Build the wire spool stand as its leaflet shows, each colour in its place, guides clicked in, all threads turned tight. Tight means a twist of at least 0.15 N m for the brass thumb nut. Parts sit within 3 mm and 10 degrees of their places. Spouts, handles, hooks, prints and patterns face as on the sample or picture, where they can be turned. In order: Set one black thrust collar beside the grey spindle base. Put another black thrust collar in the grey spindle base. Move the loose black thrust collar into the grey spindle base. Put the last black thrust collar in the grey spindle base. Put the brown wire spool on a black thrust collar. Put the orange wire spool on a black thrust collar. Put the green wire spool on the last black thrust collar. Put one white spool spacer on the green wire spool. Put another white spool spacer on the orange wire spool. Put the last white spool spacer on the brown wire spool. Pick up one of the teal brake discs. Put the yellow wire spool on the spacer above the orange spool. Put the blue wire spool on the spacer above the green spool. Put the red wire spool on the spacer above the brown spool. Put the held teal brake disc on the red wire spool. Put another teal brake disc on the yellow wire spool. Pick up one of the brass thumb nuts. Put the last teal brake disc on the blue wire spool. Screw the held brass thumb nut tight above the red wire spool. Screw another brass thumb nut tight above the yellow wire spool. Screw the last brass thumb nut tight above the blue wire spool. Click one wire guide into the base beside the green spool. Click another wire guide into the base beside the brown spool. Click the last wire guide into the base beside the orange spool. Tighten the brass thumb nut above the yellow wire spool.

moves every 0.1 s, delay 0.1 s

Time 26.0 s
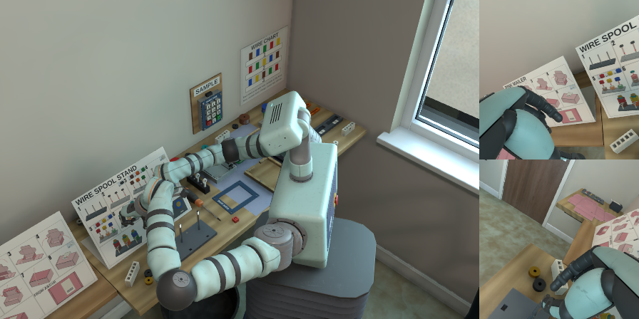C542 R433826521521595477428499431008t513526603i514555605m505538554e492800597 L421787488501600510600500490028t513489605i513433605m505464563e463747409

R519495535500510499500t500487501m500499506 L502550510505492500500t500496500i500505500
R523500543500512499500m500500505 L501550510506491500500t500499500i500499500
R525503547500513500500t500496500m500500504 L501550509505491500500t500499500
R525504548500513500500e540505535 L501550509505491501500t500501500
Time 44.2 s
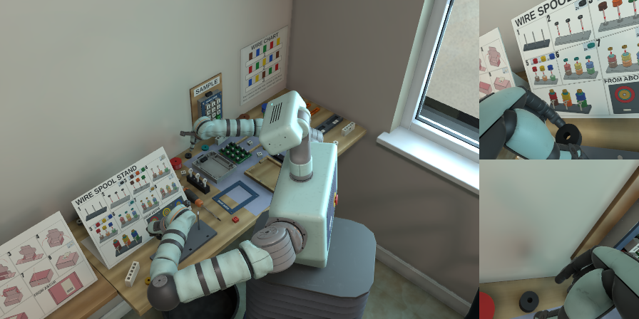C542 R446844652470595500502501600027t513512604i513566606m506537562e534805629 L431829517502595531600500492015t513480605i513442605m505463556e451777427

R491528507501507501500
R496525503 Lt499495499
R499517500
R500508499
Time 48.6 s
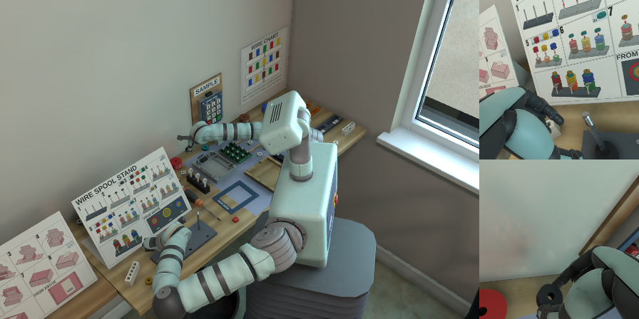C542 R446844646469595498493500600015t513519605i512556605m506538553e537806630 L426836507502595531600500492024t512486605i513435606m505464562e456777417

R512491466500481499500 L487462473
R512492465499481500500 L488466476
R512492465499481500500 L491475482
R512492466499481500500 L495484489e505486493
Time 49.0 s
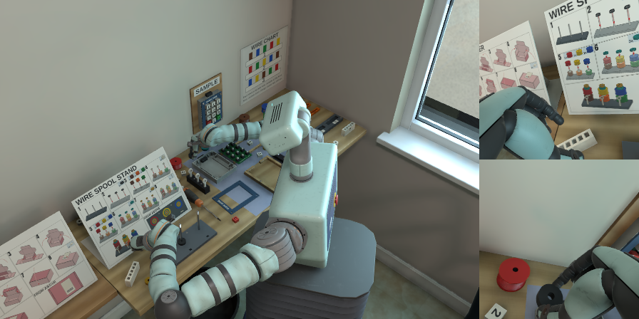C542 R451840630471595490465499594015t513519605i512556605m506538553e545804633 L420821496502595531600500492024t512486605i513435606m505464562e461766408

R511492466499482500500t501512497 L498492494
R511492465500482500500
R511492465500481500500
R511492466499481500500e506491505
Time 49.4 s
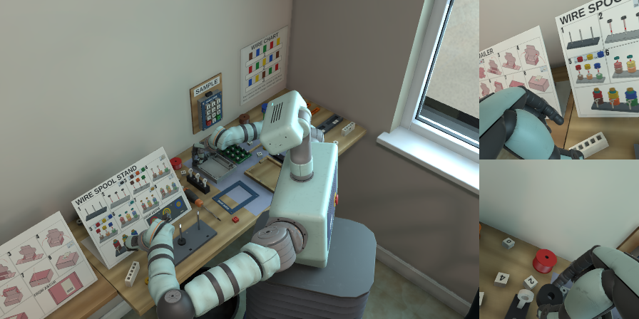C542 R456837615475595483441499581015t513520604i512556605m506538553e550802634 L419818493502595531600500492024t512486605i513435606m505464562e461763407

R511492465499481500500 L501498500
R511491465499481500500
R509491465499481500500
R507492465500481500500
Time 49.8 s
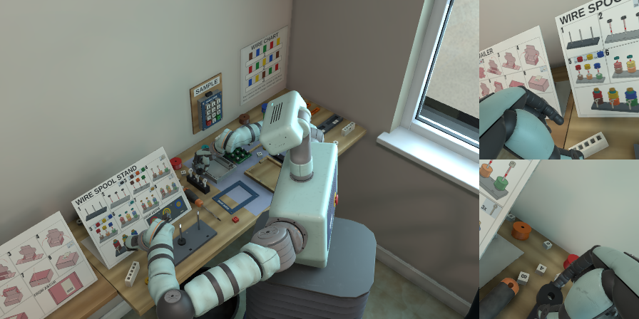C542 R461834600481595476420499561015t513520604i512556605m506538553e551799636 L419818494502595531600500492024t512486605i513435606m505464562e461763407

R505492465500482500500
R504491464499482499500
R503491464499481499500
R501491464500481500500
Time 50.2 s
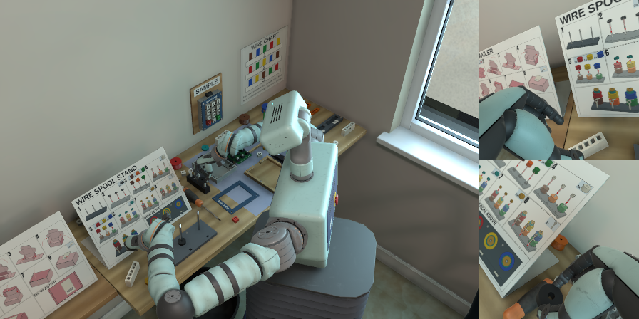C542 R463831584489595472407500536015t513520604i512556605m506538553e546799635 L419818494502595531600500492024t512486605i513435606m505464562e461763407

R499491465500481500500
R498491464499482500500
R498491464499482500500
R497491464499482500500
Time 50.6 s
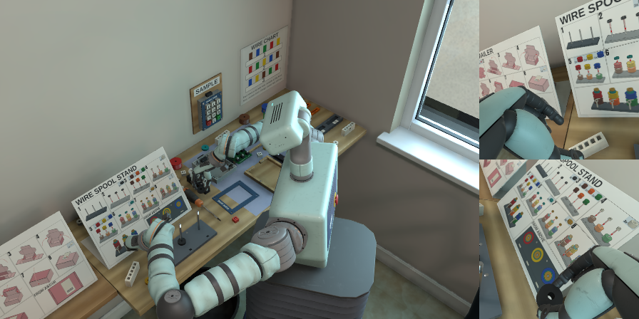C542 R462828568498595470400500508015t513520604i512556605m506538553e536801632 L419818494502595531600500492024t512486605i513435606m505464562e461763407

R497492465500482500500
R497492466500483500500
R497495472499486500500
R498500480499489500500
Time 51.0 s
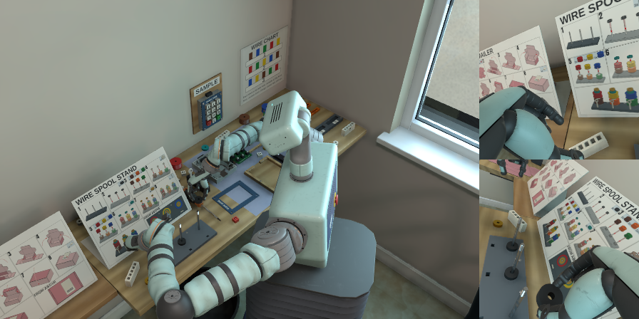C542 R461825553506595470402500482015t513520604i512556605m506538553e524802627 L419818493502595531600500492024t512486605i513435606m505464562e461763407

R500506488
R501510495500498501500
R502508499
hold
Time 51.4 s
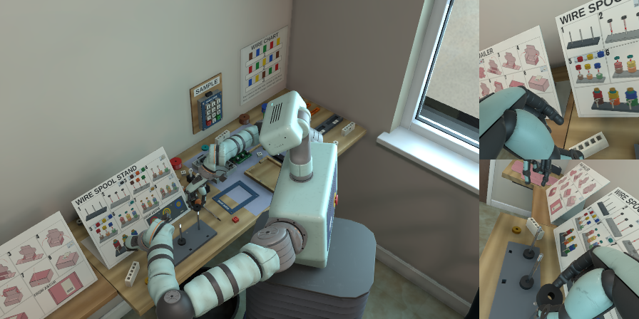C542 R460828548508595471403500474015t513520604i512556605m506538553e523805625 L419818493502595531600500492024t512486605i513435606m505464562e461763407

hold
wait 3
R501499501 L501499501
hold
hold
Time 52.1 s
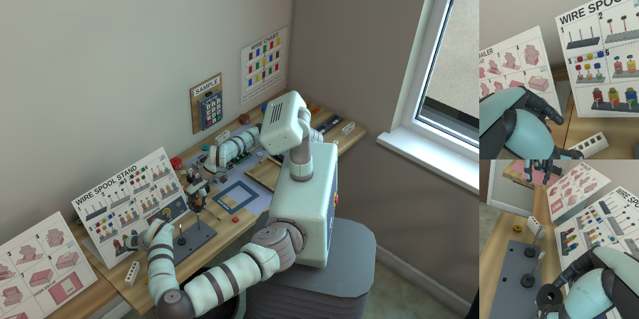C542 R460829548508595470403500474015t513520604i512556605m506538553e523805625 L419818494502595531600500492024t512486605i513435606m505464562e461763407

R501500500
R501503500
R501505500
R501506500
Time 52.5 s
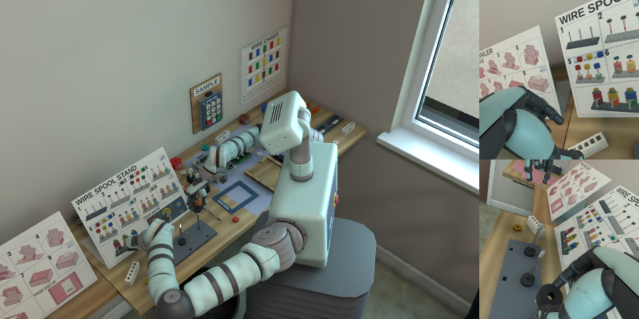C542 R460830549508595471403500474015t513520604i512556605m506538553e524806625 L419818494502595531600500492024t512486605i513435606m505464562e461763407

R501507500
R501509500
R501516500e507513494
R501523500
